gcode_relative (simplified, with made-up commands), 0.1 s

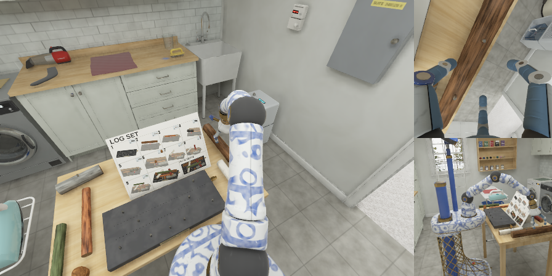R 599 -319 99, 19 -20 -96, -3 -98 19, 101, tips 0 -61 147, 49 28 147, -49 28 147. Base. Head -28 44. Camera 13 112 776, 64 -34 -69, -47 -88 0

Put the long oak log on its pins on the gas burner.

G91 G1 X0.0 Y0.0 Z0.0 A0.0 B0.0 C0.0 S91.9
M100 (thumb) 0.0 2.3 0.0
M100 (index) -1.4 -0.7 0.0
M100 (middle) 1.4 -0.7 0.0
